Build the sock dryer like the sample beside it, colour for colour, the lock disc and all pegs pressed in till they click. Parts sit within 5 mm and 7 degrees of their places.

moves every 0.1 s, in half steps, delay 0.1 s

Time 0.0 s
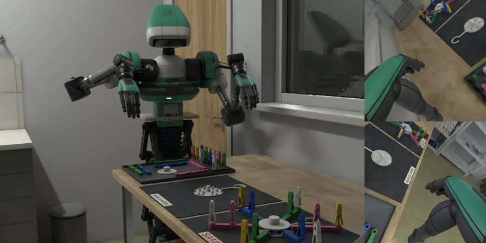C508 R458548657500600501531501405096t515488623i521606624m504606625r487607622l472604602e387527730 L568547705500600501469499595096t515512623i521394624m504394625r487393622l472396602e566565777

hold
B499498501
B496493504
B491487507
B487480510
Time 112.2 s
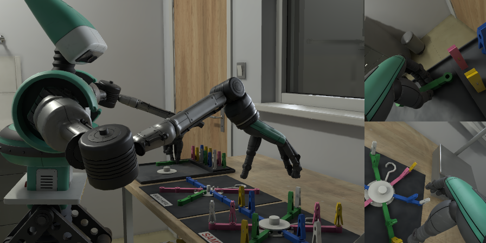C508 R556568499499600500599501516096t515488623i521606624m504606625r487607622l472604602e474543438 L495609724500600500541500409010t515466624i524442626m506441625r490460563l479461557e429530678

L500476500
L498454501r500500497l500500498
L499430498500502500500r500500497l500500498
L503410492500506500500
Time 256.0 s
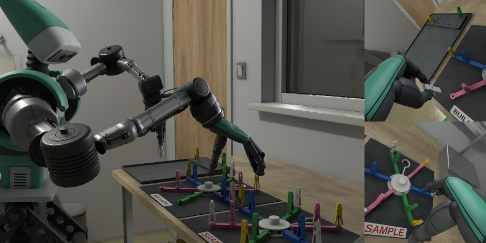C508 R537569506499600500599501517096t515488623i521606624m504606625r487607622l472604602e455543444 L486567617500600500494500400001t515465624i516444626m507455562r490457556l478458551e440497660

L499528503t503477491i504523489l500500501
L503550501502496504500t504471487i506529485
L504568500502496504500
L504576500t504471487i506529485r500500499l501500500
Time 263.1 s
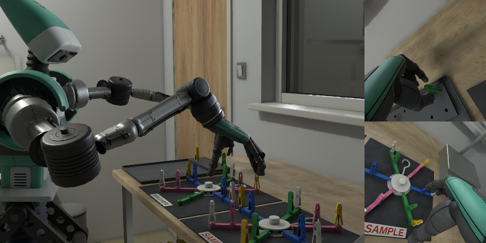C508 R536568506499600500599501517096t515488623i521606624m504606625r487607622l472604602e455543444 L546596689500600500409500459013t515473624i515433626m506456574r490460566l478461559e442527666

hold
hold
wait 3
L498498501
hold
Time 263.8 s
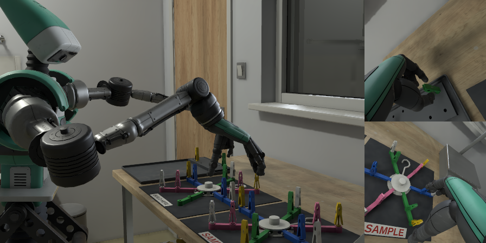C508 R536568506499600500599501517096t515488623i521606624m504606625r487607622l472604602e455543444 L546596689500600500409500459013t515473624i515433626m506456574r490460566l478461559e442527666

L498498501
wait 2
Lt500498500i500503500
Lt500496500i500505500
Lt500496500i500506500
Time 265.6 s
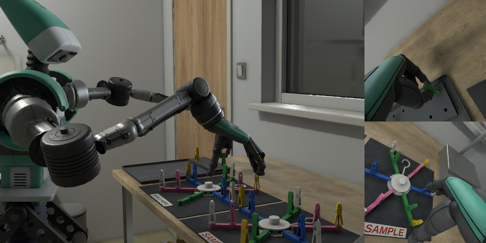C508 R536568506499600500599501517096t515488623i521606624m504606625r487607622l472604602e455543444 L546596689500600500409500459001t515466624i517444625m506456569r490460561l479460555e442527666

Lt502486496i502513495m500500497r500500497l500500498
L500494500t503477491i504522490m500500497r500499498l500499498
L500484500t504471487i505528485m500500497r500499498
L499466498m500500497l500499499e496478502
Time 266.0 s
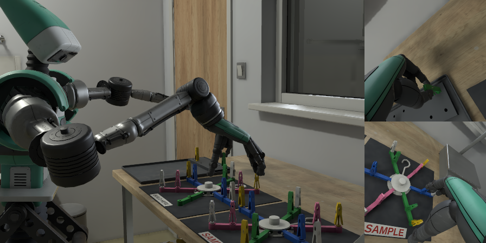C508 R536568506499600500599501517096t515488623i521606624m504606625r487607622l472604602e455543444 L546595689500600500409500459000t515465624i516444625m506456565r490459558l479460553e442527667

L497446499i506529485m500499498r500499499l500499499
L496422497l500499499
L495410489500502500500r499499499l500499499
L489420468500510500500
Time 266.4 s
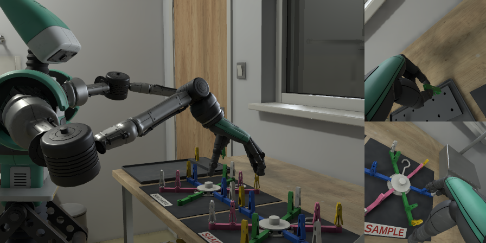C508 R536568506499600500599501517096t515488623i521606624m504606625r487607622l472604602e455543444 L546582688500600500409500459000t515465624i516444625m506455563r490459557l478458552e440521668

L480440445500516500500
L470464419500522500500m500500499r500498499e463472520
L463484400500528500500e460482522
L460496390500532500500e467492518
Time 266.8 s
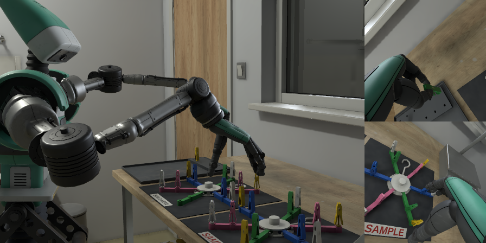C508 R536568506499600500599501517096t515488623i521606624m504606625r487607622l472604602e455543444 L540571672501600500403501474000t515465624i516444625m506455563r490457556l478458551e431514673

L460500386500534500500e473492513
L459502384498534501500
L459500384498534501500
L457502385500534500500
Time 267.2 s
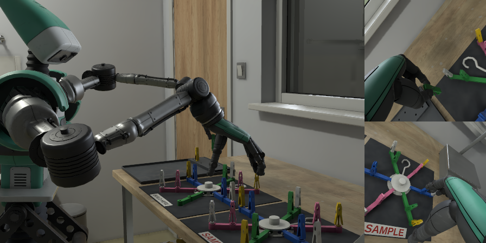C508 R536568506499600500599501517096t515488623i521606624m504606625r487607622l472604602e455543444 L531571647501600500400501499000t515465624i516444625m506455562r490457556l478458551e426513675

L459500384499534498500e501492497
L459500384498532501500
L459500384498532501500
L460500386500534500500
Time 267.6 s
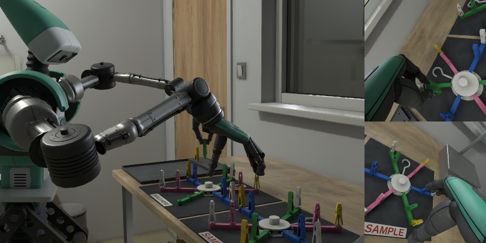C508 R536568506499600500599501517096t515488623i521606624m504606625r487607622l472604602e455544444 L523571625502600500402502520000t515465624i516444625m506455562r490457556l478458551e426512675

L459502389500534500500e523488484
L460506390500532500500e530486479
L464512399499528498500e532492478
L470530421500522500500e531502481
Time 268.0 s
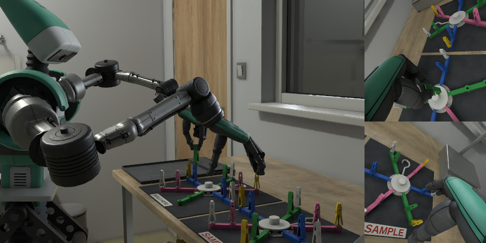C508 R536568506499600500599501517096t515488623i521606624m504606625r487607622l472604602e455543444 L514572598503600501411502546000t515465624i516444625m506455562r490457556l478458551e433510670

L479546443498518501500e528512484
L490562469e523520489
L495570489e517522494
L499556498e513524496
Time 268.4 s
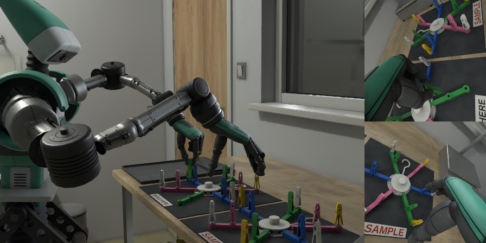C508 R536568506499600500599501517096t515488623i521606624m504606625r487607622l472604602e455544444 L511583590502600500415502553000t515465624i516444625m506455562r490457556l478458551e438512668

L500536500e508518498
Le501508502
L500504500
hold
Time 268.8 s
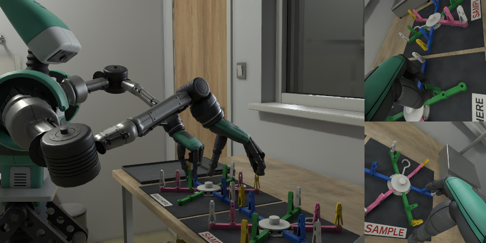C508 R536568506499600500599501517096t515488623i521606624m504606625r487607622l472604602e455543444 L511589590503600500415502553000t515465624i516444625m506455562r490457556l478458551e440515667

hold
L498498501500506500500
L496500502500510500500
L495502503500508500500
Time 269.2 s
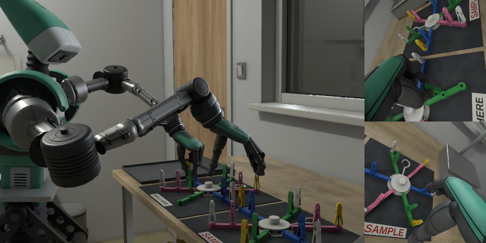C508 R536568506499600500599501517096t515488623i521606624m504606625r487607622l472604602e455543444 L511590590503600499417502556000t515465624i516444625m506455562r490457556l478458551e439515667

L495506503500506500500
L497510499
L500514500
L500514500
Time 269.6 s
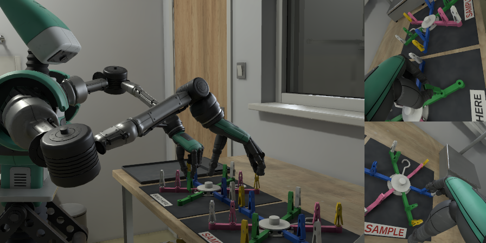C508 R536568506499600500599501517096t515488623i521606624m504606625r487607622l472604602e455543444 L510592590503600499419502558000t515465624i516444625m506455562r490457556l478458551e439516668

L500514500
L500512500
L498510501
hold
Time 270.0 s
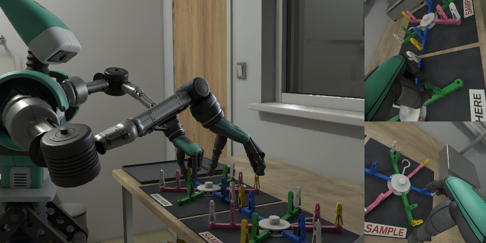C508 R536568506499600500599501517096t515488623i521606624m504606625r487607622l472604602e455543444 L510594590503600499419503558000t515465623i516444625m506455562r490457556l478458551e440518668

hold
L500504500
hold
hold
L501510502501498502500
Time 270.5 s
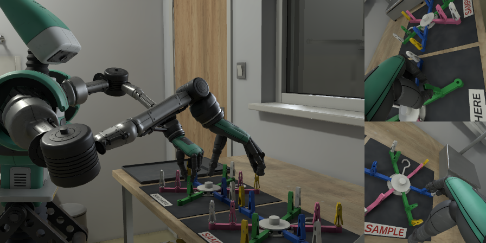C508 R536568506499600500599501517096t515488623i521606624m504606625r487607622l472604602e455544444 L510594590503600499419503558000t515465623i516444625m506455562r490457556l478458551e440518667

L501516502501496502500
L498520501500494500500
L498524501500494500500
L499524503501494502500
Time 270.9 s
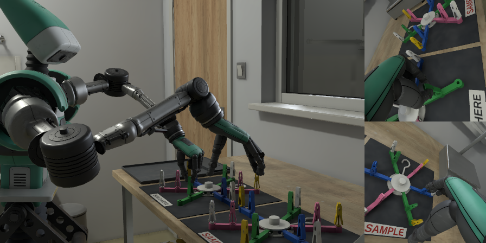C508 R536568506499600500599501517096t515488623i521606624m504606625r487607622l472604602e455543444 L510596590503600499417503556000t515464623i516444625m506455562r490457556l478458551e440519667

hold
L497518504
hold
hold
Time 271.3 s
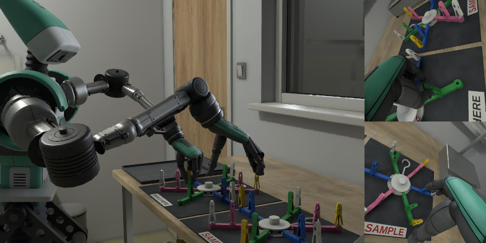C508 R536568506499600500599501517096t515488623i521606624m504606625r487607622l472604602e455543444 L510596590503600499416503554000t515464623i516444625m506455562r490457556l478458551e441519667

L500514504t502479492i504523489
L499510503t501493498i502508497
L499506503t500501500i499500500
L498502501t500501500i499499500e498494501
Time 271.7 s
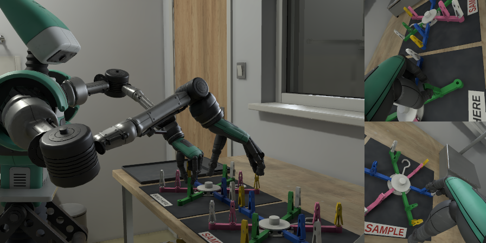C508 R536568506499600500599501517096t515488623i521606624m504606625r487607622l472604602e455544444 L510596590503600500416502554002t515465623i517443626m506455562r490457556l478458551e441519667

L498500501t500502500i499499500e498492501
L500494500t500502500i500498500
L500486500t500505500i499494499m500500502r500501501l500501501
L501472502t500507500i499491499r500500503l500500503
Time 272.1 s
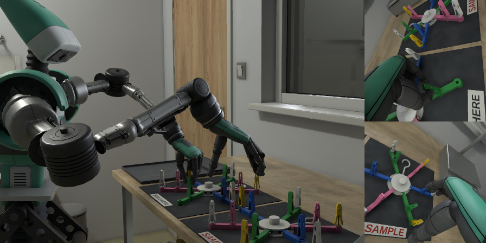C508 R536568506499600500599501517096t515488623i521606624m504606625r487607622l472604602e455543444 L510595590502600500416502554006t515469624i516440625m506455563r490457556l478458551e440518667

L500460513499498503500t500505501i499493500m500501507r500501504l500501504
L501448529499494503500t500502501m500503506r500503505l501503504
L502452555501488502500m500501506r500502506l501503504
L504466582501482502500i500501500m500500505l501501504e453490527
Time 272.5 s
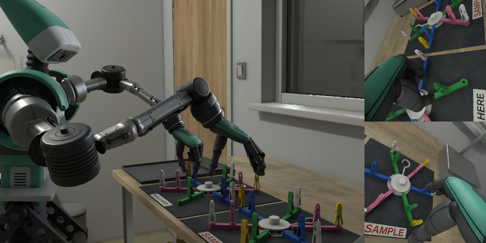C508 R536568506499600500599501517096t515488623i521606624m504606625r487607622l472604602e455543444 L510585596501600500413501550014t515473624i515432626m507457570r490460562l478461556e435515671

L506484604501478502500m500499504r500500502
L509494618501474502500r500500502
L507500624501472502500l500500501
L507500624500472500500
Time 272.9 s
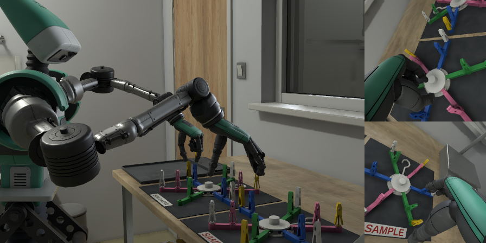C508 R536568506499600500599501517096t515488623i521606624m504606625r487607622l472604602e455543444 L512583618500600500406500535014t515473625i515433625m507457574r490460565l479461559e425516676

L507500624500474500500e447510519
L507500624500474500500
L509498623500474500500
L509500623501472502500
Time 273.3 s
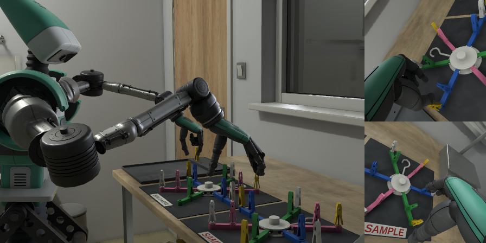C508 R536568506499600500599501517096t515488623i521606624m504606625r487607622l472604602e455543444 L513583648500600499401500513014t515473625i515433625m507456574r490460566l478461560e411520682

L509500623503472501500
L507500624502474499500
L506500622502474499500e489504501
L509498623502472499500e499498498
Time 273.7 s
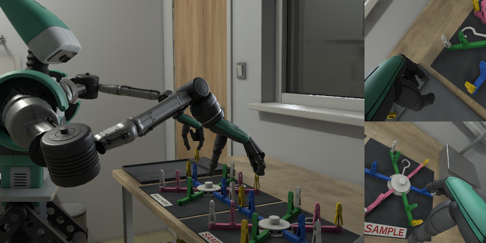C508 R536568506499600500599501517096t515488623i521606624m504606625r487607622l472604602e455543444 L515584672500600499400500495014t515473625i515433625m507456574r490460566l478461560e408522683

L509498623502472499500e508496498
L509500623500472500500e516498497
L509498623500474500500e524498495
L507500619502474499500e532498493
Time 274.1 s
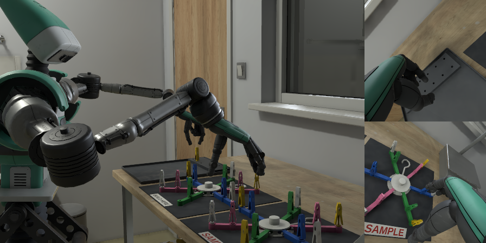C508 R536568506499600500599501517096t515488623i521606624m504606625r487607622l472604602e455543444 L517583702500600499404500472014t515473625i515433625m507456574r490460566l478461560e411522682

L505504606502476499500
L504510587502480499500
L504512558502486499500
L504512531
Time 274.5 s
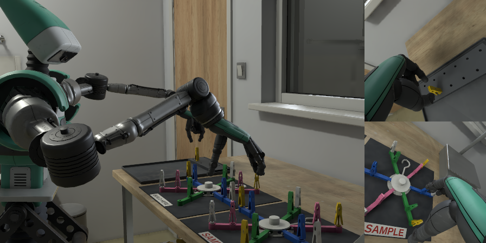C508 R536568506499600500599501517096t515488623i521606624m504606625r487607622l472604602e455543444 L517585721500600499409500458014t515473625i515433625m507456574r490460566l478461560e418523680

L502508513
hold
L500498500500498500500
hold
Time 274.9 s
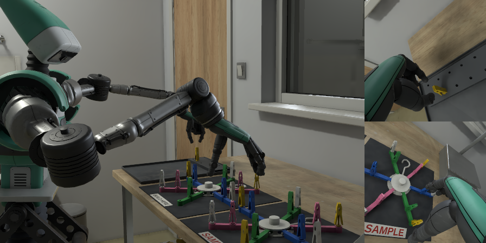C508 R536568506499600500599501517096t515488623i521606624m504606625r487607622l472604602e455543444 L518586723500600500409500458014t515473625i515433625m507456574r490460566l478461560e419523680

hold
L502508499
L504518500501500502500
L504530500
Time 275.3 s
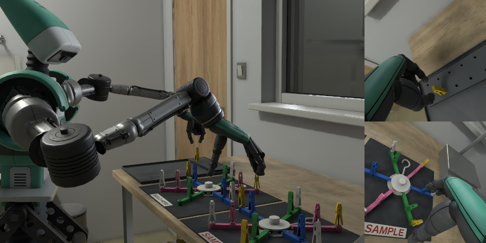C508 R536568506499600500599501517096t515488623i521606624m504606625r487607622l472604602e455543444 L518588723500600500410500457014t515473625i515433625m507456574r490460566l478461560e420524679

L505536497
L502534499
L500528500502498499500
L500518500
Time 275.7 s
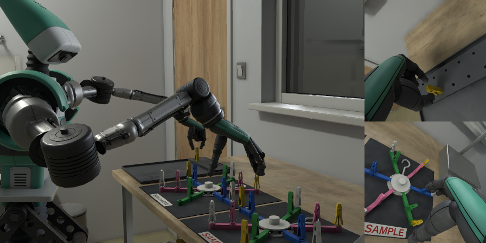C508 R536568506499600500599501517096t515488623i521606624m504606625r487607622l472604602e455543444 L519595723500600500410500457014t515473625i515433625m507456574r490460566l478461560e422526679

L500510500500500500500
hold
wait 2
Lt500494500i500505500
hold
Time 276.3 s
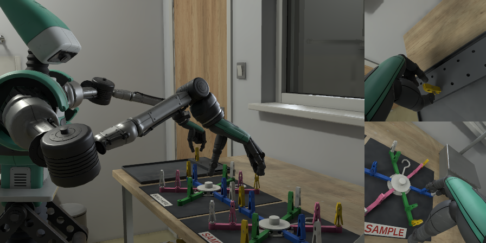C508 R536568506499600500599501517096t515488623i521606624m504606625r487607622l472604602e455543444 L519596723500600500410500457014t515473625i515433625m507456574r490460566l478461560e423527678

Lt500495500i500506500
Lt500495500i501506500
Lt500495500i501506500
Lt500495500i501506500
